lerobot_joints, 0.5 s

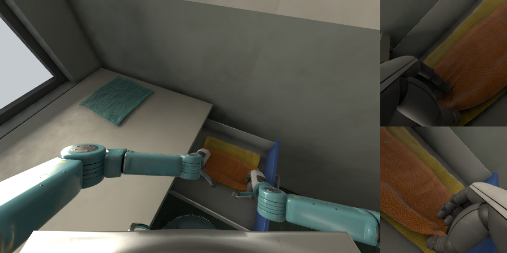R joints 22 53 -75 124 -8 -81 104, 305 -243 664, -7 3 -100, 91 -41 -7, 34, tips 15 22 124, 22 71 126, 4 70 125. L joints 55 11 -98 91 13 -66 75, 394 -51 664, -7 3 -100, -91 42 7, 33, tips 15 -22 125, 21 -70 127, 4 -69 125. Torso joints 261. Base. Head 0 55. Camera 159 0 1305, 57 0 -82, 0 -100 0
{"right_j1.pos": 21.6, "right_j2.pos": 53.4, "right_j3.pos": -74.7, "right_j4.pos": 123.7, "right_j5.pos": -7.9, "right_j6.pos": -81.5, "right_j7.pos": 104.3, "right_grip.pos": 35, "right_thumb_x.pos": 15.2, "right_thumb_y.pos": 21.7, "right_thumb_z.pos": 124.2, "right_index_x.pos": 21.5, "right_index_y.pos": 71.3, "right_index_z.pos": 126.1, "right_middle_x.pos": 3.8, "right_middle_y.pos": 69.6, "right_middle_z.pos": 125.4, "left_j1.pos": 55.3, "left_j2.pos": 10.5, "left_j3.pos": -98.1, "left_j4.pos": 91.0, "left_j5.pos": 12.8, "left_j6.pos": -65.6, "left_j7.pos": 74.6, "left_grip.pos": 34, "left_thumb_x.pos": 15.0, "left_thumb_y.pos": -21.9, "left_thumb_z.pos": 124.7, "left_index_x.pos": 20.8, "left_index_y.pos": -70.0, "left_index_z.pos": 126.5, "left_middle_x.pos": 4.3, "left_middle_y.pos": -69.3, "left_middle_z.pos": 125.3, "t1.pos": 261.2, "forward.pos": 0.0, "left.pos": 0.0, "turn_left.pos": 0.0, "pan.pos": 0.1, "tilt.pos": 54.9}

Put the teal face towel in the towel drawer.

{"right_j1.pos": 20.9, "right_j2.pos": 53.4, "right_j3.pos": -74.3, "right_j4.pos": 125.8, "right_j5.pos": -5.3, "right_j6.pos": -82.9, "right_j7.pos": 103.9, "right_grip.pos": 50, "right_thumb_x.pos": 15.2, "right_thumb_y.pos": 14.7, "right_thumb_z.pos": 124.2, "right_index_x.pos": 21.5, "right_index_y.pos": 78.3, "right_index_z.pos": 125.1, "right_middle_x.pos": 3.8, "right_middle_y.pos": 78.6, "right_middle_z.pos": 125.4, "left_j1.pos": 55.2, "left_j2.pos": 11.4, "left_j3.pos": -97.8, "left_j4.pos": 93.9, "left_j5.pos": 15.2, "left_j6.pos": -68.5, "left_j7.pos": 73.8, "left_grip.pos": 50, "left_thumb_x.pos": 15.0, "left_thumb_y.pos": -14.9, "left_thumb_z.pos": 124.7, "left_index_x.pos": 20.8, "left_index_y.pos": -78.3, "left_index_z.pos": 124.7, "left_middle_x.pos": 4.3, "left_middle_y.pos": -78.3, "left_middle_z.pos": 125.3, "t1.pos": 261.2, "forward.pos": -0.1, "left.pos": -0.1, "turn_left.pos": 0.0, "pan.pos": 0.2, "tilt.pos": 54.8}
